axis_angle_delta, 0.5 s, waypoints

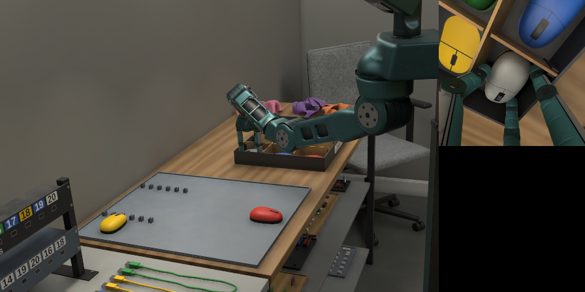R 417 -521 38, -4 -9 -100, 32 94 -9, 63, tips 0 -42 159, 33 19 164, -34 19 164. Base. Camera 346 1328 701, 9 -94 -32, -99 -8 -7

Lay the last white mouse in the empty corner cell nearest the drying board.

position: 0.0 0.2 1.0; rotation: 0.51 0.02 -0.86 0.7; gripper: 6.2; thumb: 0.0 -0.1 0.0; index: -0.1 -0.1 0.0; middle: 0.1 -0.2 0.0
base: 0.0 0.0 0.0
